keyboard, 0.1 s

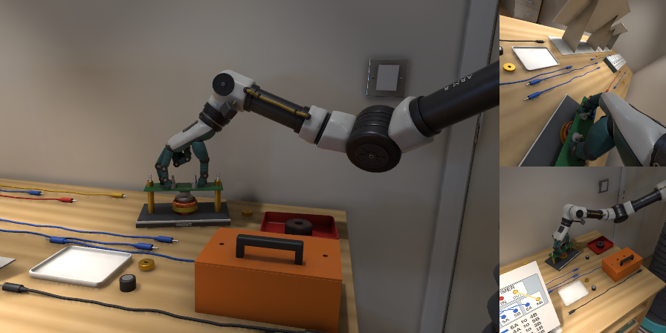R -139 230 799, -1 100 3, -99 -1 -15, 58, tips 15 11 124, 24 82 125, 7 84 125, -10 43 56, -22 42 50. Base. Camera 1138, 1 23 97, 100 -3 0

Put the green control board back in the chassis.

> x14 thumb 0 -10 1 index 1 3 0 middle 0 4 1
